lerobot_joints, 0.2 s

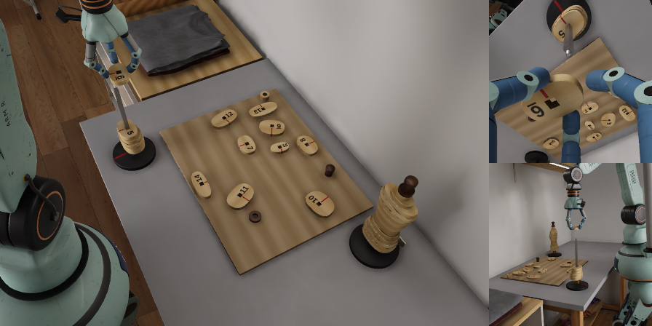R joints -37 4 114 -4 58 32, 319 235 321, 1 0 -100, 99 13 1, 41, tips 0 -30 147, 21 12 145, -26 16 147. Torso joints 311. Base. Camera 3 -503 961, 43 43 -80, 73 -68 2
{"j1.pos": -37.5, "j2.pos": 4.2, "j3.pos": 113.9, "j4.pos": -4.4, "j5.pos": 57.6, "j6.pos": 32.2, "grip.pos": 29, "thumb_x.pos": 0.0, "thumb_y.pos": -29.7, "thumb_z.pos": 146.6, "index_x.pos": 21.1, "index_y.pos": 12.2, "index_z.pos": 145.3, "middle_x.pos": -26.5, "middle_y.pos": 16.3, "middle_z.pos": 146.8, "t1.pos": 310.8, "forward.pos": 0.0, "left.pos": 0.0, "turn_left.pos": 0.0}

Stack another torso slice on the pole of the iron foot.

{"j1.pos": -39.4, "j2.pos": 5.3, "j3.pos": 111.8, "j4.pos": -4.0, "j5.pos": 58.3, "j6.pos": 26.8, "grip.pos": 18, "thumb_x.pos": 0.0, "thumb_y.pos": -25.5, "thumb_z.pos": 145.4, "index_x.pos": 20.9, "index_y.pos": 12.1, "index_z.pos": 145.3, "middle_x.pos": -22.1, "middle_y.pos": 10.0, "middle_z.pos": 144.8, "t1.pos": 310.8, "forward.pos": 0.0, "left.pos": 0.0, "turn_left.pos": 0.0}
